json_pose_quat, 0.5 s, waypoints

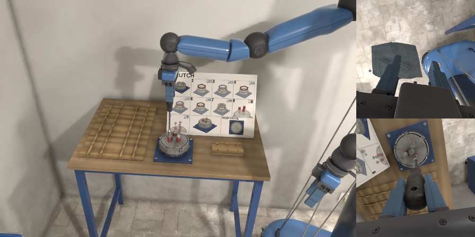R 734 -195 290, 0 -1 -100, 20 98 0, 31. L 286 215 144, 34 0 -94, -45 -88 -17, 50. Base. Camera 748 906 920, -3 -83 -56, -100 4 1
{"right": {"position": [0.734, -0.195, 0.290], "rotation": [0.002, 0.102, 0.995, -0.002], "gripper": 0.031}, "left": {"position": [0.286, 0.215, 0.144], "rotation": [0.043, -0.954, 0.246, -0.168], "gripper": 0.050}, "base": [0.000, 0.000, 0.000]}

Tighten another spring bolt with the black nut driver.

{"right": {"position": [0.737, -0.191, 0.290], "rotation": [0.000, 0.614, 0.789, 0.000], "gripper": 0.022}}
